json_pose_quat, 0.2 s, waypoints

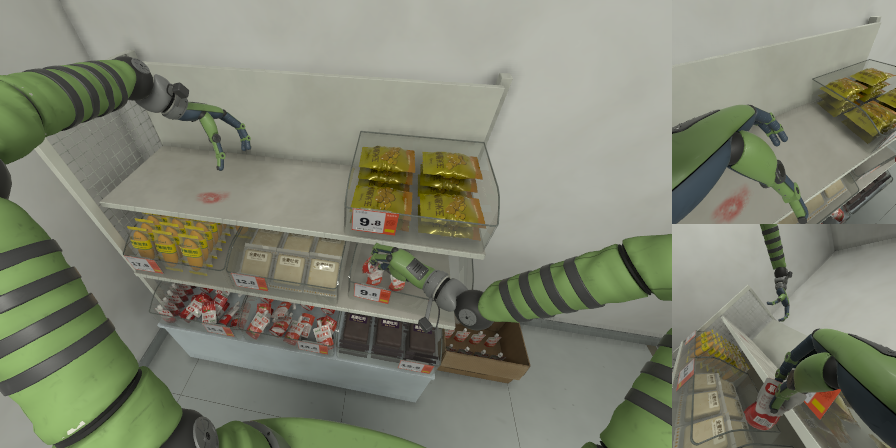R 530 -3 1037, 54 54 -65, 25 63 74, 7, tips 15 22 147, 23 44 144, 7 46 143. L 653 394 1229, -12 -39 -91, -98 20 4, 92, tips 15 13 143, 23 -94 144, 6 -94 144. Camera 53 16 1648, 69 13 -71, 18 -98 0
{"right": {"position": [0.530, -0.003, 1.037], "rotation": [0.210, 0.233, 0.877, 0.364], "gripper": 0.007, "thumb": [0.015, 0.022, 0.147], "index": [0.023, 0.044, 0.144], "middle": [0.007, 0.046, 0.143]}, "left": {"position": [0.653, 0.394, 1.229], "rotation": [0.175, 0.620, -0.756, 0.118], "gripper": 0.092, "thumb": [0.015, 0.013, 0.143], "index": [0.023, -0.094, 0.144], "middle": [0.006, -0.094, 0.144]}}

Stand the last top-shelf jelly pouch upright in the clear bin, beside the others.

{"right": {"position": [0.536, -0.063, 1.006], "rotation": [0.235, 0.243, 0.877, 0.343], "gripper": 0.000, "thumb": [0.015, 0.026, 0.147], "index": [0.023, 0.042, 0.143], "middle": [0.006, 0.045, 0.143]}, "left": {"rotation": [0.175, 0.619, -0.757, 0.117], "index": [0.023, -0.093, 0.144], "middle": [0.006, -0.095, 0.144]}}
